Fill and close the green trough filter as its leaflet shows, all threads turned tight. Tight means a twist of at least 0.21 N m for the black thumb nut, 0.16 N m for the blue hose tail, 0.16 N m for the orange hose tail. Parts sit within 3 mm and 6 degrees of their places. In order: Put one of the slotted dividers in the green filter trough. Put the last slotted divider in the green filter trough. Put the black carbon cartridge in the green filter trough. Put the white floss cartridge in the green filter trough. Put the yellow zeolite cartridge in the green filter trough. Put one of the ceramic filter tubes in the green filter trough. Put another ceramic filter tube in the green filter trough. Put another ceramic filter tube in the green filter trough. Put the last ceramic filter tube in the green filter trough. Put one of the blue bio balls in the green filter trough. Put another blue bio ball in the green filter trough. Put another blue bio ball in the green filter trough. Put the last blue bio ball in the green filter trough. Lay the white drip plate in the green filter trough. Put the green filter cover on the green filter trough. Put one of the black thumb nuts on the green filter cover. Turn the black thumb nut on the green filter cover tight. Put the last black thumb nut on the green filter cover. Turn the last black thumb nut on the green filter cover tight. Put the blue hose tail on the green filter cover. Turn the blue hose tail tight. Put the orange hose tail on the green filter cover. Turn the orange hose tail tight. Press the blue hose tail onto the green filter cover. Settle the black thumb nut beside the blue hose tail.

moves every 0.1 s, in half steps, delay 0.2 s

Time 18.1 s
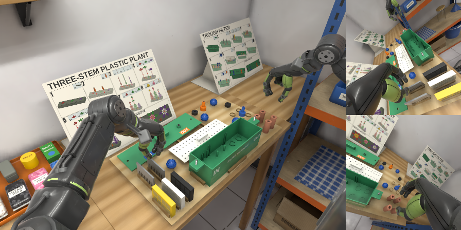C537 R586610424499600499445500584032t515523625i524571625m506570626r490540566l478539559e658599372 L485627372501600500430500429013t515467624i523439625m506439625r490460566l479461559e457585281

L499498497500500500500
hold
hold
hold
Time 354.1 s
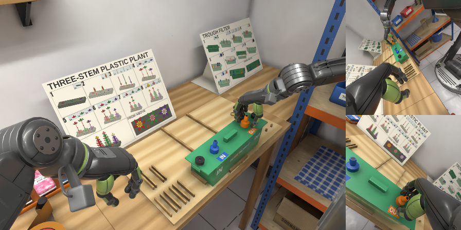C537 R560626406501600500422501562034t515523625i521572626m504572625r487572622l472573609e654560388 L474604320500600500427500432019t515470624i524436626m506435626r490460566l479461560e449562232

R502496501499432502500
R503498499500430500500
R503498499500430500500
R501498498500428500500
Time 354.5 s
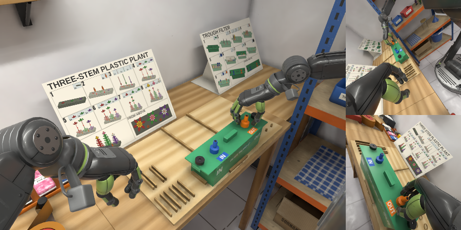C537 R561626407501600499401501515034t515523625i521572626m504572625r487572622l472573609e656560387 L474604320500600500427500432019t515470624i524436626m506435626r490460566l479461560e449562232

R501496498500416500500e451488532 Le498500499
R501498498500406500500
R500496500499396502500
R501498498498386499500e405496542
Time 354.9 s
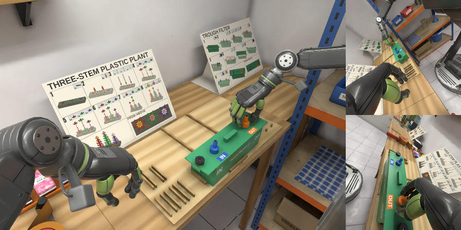C537 R561626407501600500408501461034t515523625i521572626m504572625r487572622l472573609e649559392 L474604320500600500427500432019t515470624i524436626m506435626r490460566l479461560e449562232

R501498498500382500500
R500498500500382500500e395492530
R501498498501382498500
R500498500502382496500
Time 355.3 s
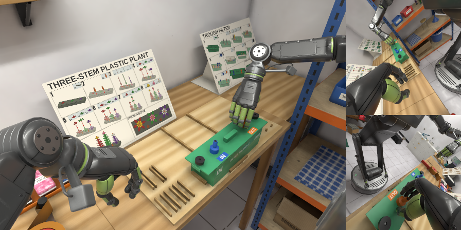C537 R561625407500600499466500406034t515523625i521572626m504572625r487572622l472573609e630558400 L474604321500600500427500432019t515470624i524436626m506435626r490460566l479461560e449562232

R500500500501382498500e418494508
R500502500501382498500
R500504500503382499500e450488500
R500504500503386499500
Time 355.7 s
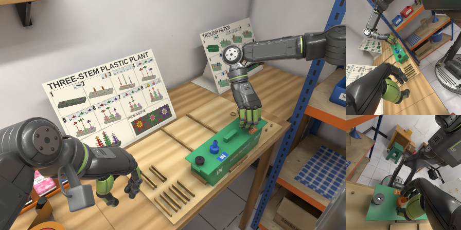C537 R561625408500600499550499413034t515523625i521572626m504572625r487572622l472573609e612557403 L474604320500600500427500432019t515470624i524436626m506435626r490460566l479461560e449562231

R501500498501422498500
R501498498501468498500
hold
R502500501
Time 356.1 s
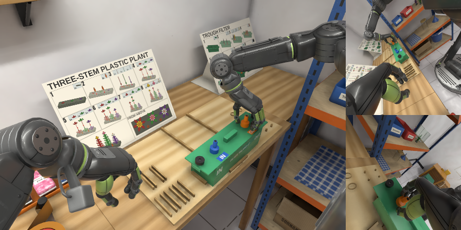C537 R560626408501600499596499471034t515523625i521572626m504572625r487572622l472573609e604555404 L474604320500600500427500432019t515470624i524436626m506435626r490460566l479461560e449562231

hold
hold
Rt500507500i500490500m500491501r500490500l500490500
Ri500489500m500489501r500489500
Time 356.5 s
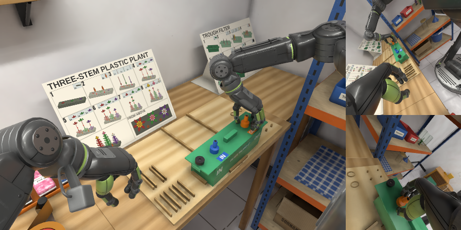C537 R560626408501600500596499474034t515523625i521572626m504572625r487572622l472573609e604555403 L474604320500600500427500432019t515470624i524436626m506435626r490460566l479461560e449562231

R503498499500502500500t500507500i500494500m500493500r500494500l500495500
Rt500502499i500498499m500499499r500494500l500495500
Rt501509497i499495498m500499498l500496500
R501500498502510501500t502515495i499492497m500497498
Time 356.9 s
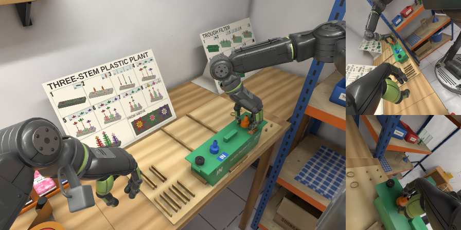C537 R561626408501600500596499473023t515527625i521565626m504564626r487563622l472565609e604555404 L474604320500600500427500432019t515470624i524436626m506435626r490460566l479461560e449562231

R503498499502550501500t502519494i499490497m500495498e504502500
R504498497500592500500t502517495
R504498497500612500500i500490497e534514500
R504498497501618503500
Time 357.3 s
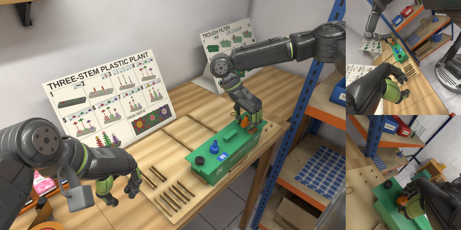C537 R560627408501600500587499450020t514529624i521564625m504564625r487559622l472561609e605555404 L474604320500600500427500432019t515470624i524436626m506435626r490460566l479461560e449562231

R505498496501618503500e566504495
R505498496499616502500
R504496497499616502500
R504498497502618501500e599502476
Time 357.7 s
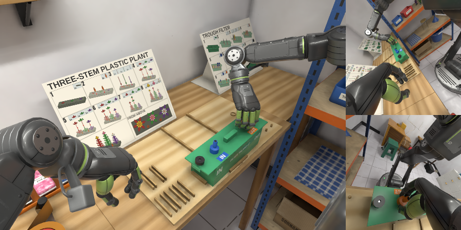C537 R561627408501600500518500402020t513529624i522564625m504564625r487559622l472561609e615558403 L474604320500600500427500432019t515470624i524436626m506435626r490460566l479461560e449562231

R502498496502618501500
R502498496502616501500t505516495i499490497
R502498496501608503500
R502498496501602503500
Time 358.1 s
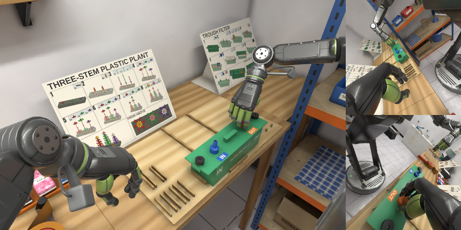C537 R561627407502600499437501423020t513529624i522564625m504564625r487559622l472561609e635558399 L474604320500600500427500432019t515470624i524436626m506435626r490460566l479461560e449562231

R502498496502590501500
R502498496502578501500
R502498496502572501500
R502498496502570501500
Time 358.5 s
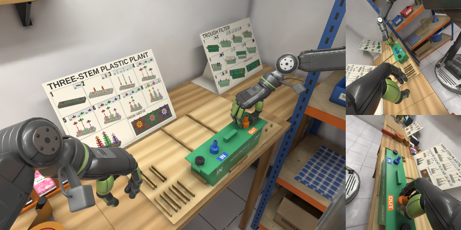C537 R561627407501600499401501483020t514530624i522565625m504564625r487559622l472561609e651560390 L474604320500600500427500432019t515470624i524436626m506435626r490460566l479461560e449562232

R502498496503566499500
R501498498503566499500
R499498497503566499500t504515496i499488496
R499498497503572499500
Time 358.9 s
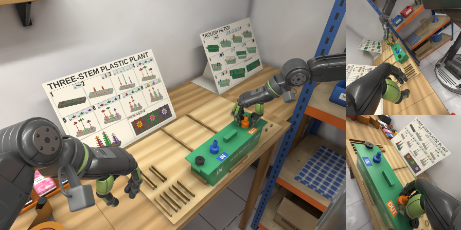C537 R560627407501600499406501533020t514530623i522565625m504564625r487559622l472561609e656561386 L474604320500600500427500432019t515470624i524436626m506435626r490460566l479461560e449562232

R501496498502578501500e462492527 Le497500501
R501496498502584501500
R498498499501596498500
R498498499500610500500e391494555
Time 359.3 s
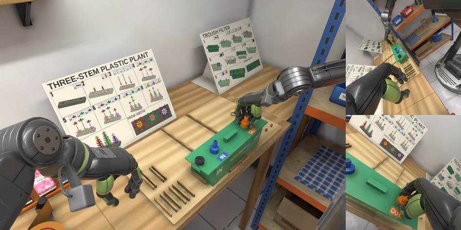C537 R560627407500600499437500578020t515530624i522565625m504564625r487559622l472561609e653560389 L474604320500600500427500432019t515470624i524436626m506435626r490460566l479461560e449562232

R500496500500616500500
R500496500501618498500e381500540
R500498500501618498500
R502496501501612498500e406504518
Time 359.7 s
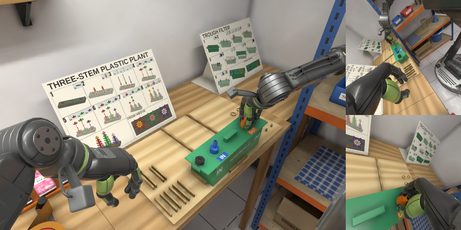C537 R560627407500600499513501599020t516529624i522565625m504563625r487559622l472561609e633559399 L474604320500600500427500432019t515470624i524436626m506435626r490460566l479461560e449562232

R502496501500574500500
hold
R503496499500506500500
hold
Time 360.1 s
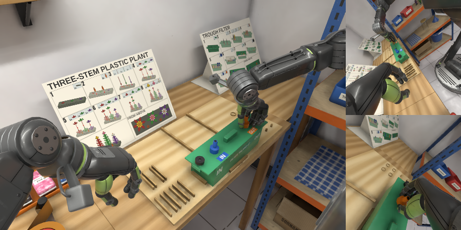C537 R560627407501600501570499571020t515529624i522564625m504563625r487559622l472561609e614560403 L474604320500600500427500432019t515470624i524436626m506435626r490460566l479461560e449561232

hold
R503496499500498500500t502513497i499491498m500497499
R503496499500490500500t501505499i499497499m500499500
R503494499500452500500t500499500i500501500m500501500r500501500l500501500e531486497
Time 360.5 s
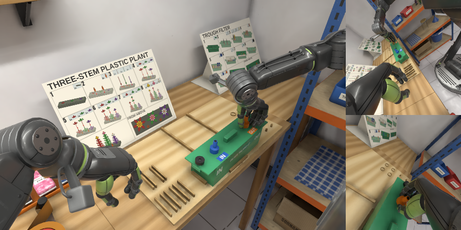C537 R560627407501600500571499570020t515529624i522564625m504563625r487559622l472561609e613561403 L474604320500600500427500432019t515470624i524436626m506435626r490460566l479461560e449562231

R503492499500408500500t500497500i500503500m500503500r500503500l500503500
R502490496500386500500t500496500i501505500m500505500r500506500l500506500
R503492495498384499500t499495500i500506500m500507500r500512500l500509500e609490470
R502498496498384499500t499496500i500503500m500505500r500509500l500510500e618496459
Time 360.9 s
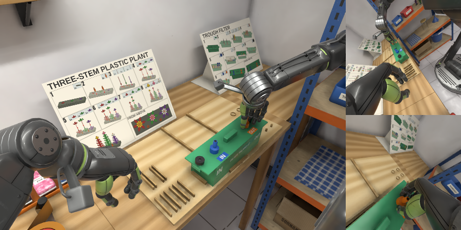C537 R560626407501600500533499595025t516526624i522567625m504565625r487560622l472563609e621559402 L474604320500600500427501432019t515470624i524436626m506435626r490460566l479461560e449562231

R502498496499388502500t499498500i499501500r500507500
R502498496499400502500
R503498499500410500500
R503498499500418500500
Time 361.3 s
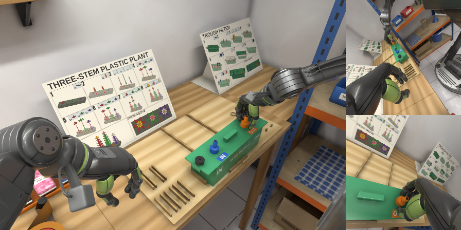C537 R560626407501600499452501588034t515522624i521571625m504571625r487571622l472573609e644558394 L474604320500600500427500432019t515470624i524436626m506435626r490460566l479461560e449562232

R503498499499424502500
R501498498499428502500
R501498498499432502500
R503498499499432502500
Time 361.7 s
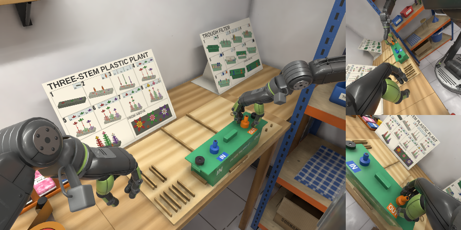C537 R561626407502600500411501545034t515522624i521571625m504571625r487572622l472573609e656560387 L474604320500600500427500432019t515470624i524436626m506435626r490460566l479461560e449562232

R503498499499430502500
R500498500500430500500
R501498498500428500500
R501496498500416500500e449492532
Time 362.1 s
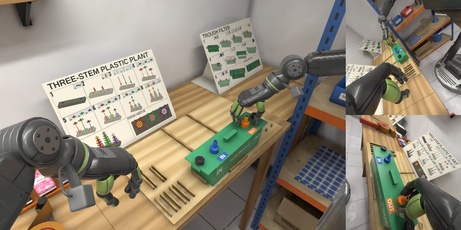C537 R561626407501600500400501496034t515522624i521571625m504571625r487572622l472573609e655560387 L474604320500600500427500432019t515470624i524436626m506435626r490460566l479461560e449562232

R501498498500404500500
R500496500500394500500
R501498498498388499500e405492542
R501498498498384499500
